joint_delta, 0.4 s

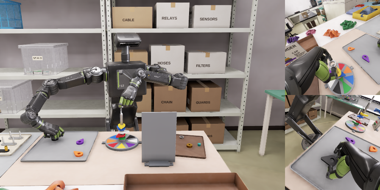R joints 55 76 -76 61 125 -96 -98, 301 -508 16, -37 4 -93, 10 100 1, 31, tips 16 15 107, 16 78 108, 6 44 74, -10 40 66, -22 39 60. L joints 86 17 -75 103 65 -68 70, 453 -115 226, -15 -35 -93, -91 42 -1, 13, tips 17 -27 107, 17 -65 108, 6 -45 63, -10 -42 56, -22 -42 51. Torso joints 392. Base. Camera 1701 -311 642, -93 24 -26, 25 97 0

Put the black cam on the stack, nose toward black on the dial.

R486485498486499510486496t500505499i501494499m500500500r500500500l500500500 L480503489506477512504487t500493497i501509496m500500501r500500501l500500500 B500500500
